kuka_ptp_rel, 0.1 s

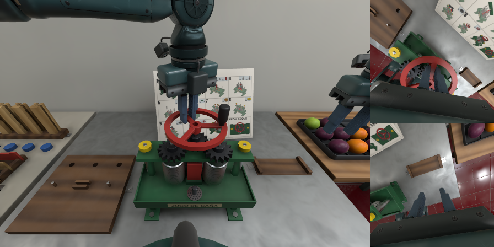R joints 112 74 -86 108 -76 111 -138, 382 -372 213, 1 0 -100, -9 -100 0, 37. L joints 129 12 -105 91 128 -85 101, 399 -6 235, 0 0 -100, 49 -87 0, 12. Torso joints 292. Base. Head 0 38. Camera 116 0 433, 79 0 -61, 0 -100 0

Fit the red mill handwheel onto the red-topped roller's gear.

L: PTP_REL {A1 -0.22, A2 0.02, A3 -0.14, A4 0.29, A5 -0.23, A6 0.34, A7 0.14}
L: GRIP(0.4)
